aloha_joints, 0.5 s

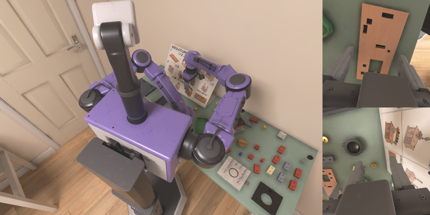R joints 102 11 71 71 -46 -93 11, 560 -15 139, 0 0 -100, 96 -28 0, 51. L joints 103 -8 60 107 -68 -66 14, 280 -91 16, 0 0 -100, -91 41 0, 88. Torso joints 800. Base. Camera -178 -234 865, 54 32 -78, 46 -89 -5
[1.792, -0.144, 1.045, 1.865, -1.189, -1.153, 0.248, 0.93, 1.772, 0.192, 1.234, 1.245, -0.798, -1.624, 0.188, 0.54, 0.800, 0.000, 0.000, 0.000]

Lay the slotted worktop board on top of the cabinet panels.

[1.755, -0.155, 1.022, 1.842, -1.224, -1.141, 0.258, 0.93, 1.774, 0.193, 1.235, 1.246, -0.796, -1.626, 0.188, 0.54, 0.799, 0.000, 0.000, 0.000]
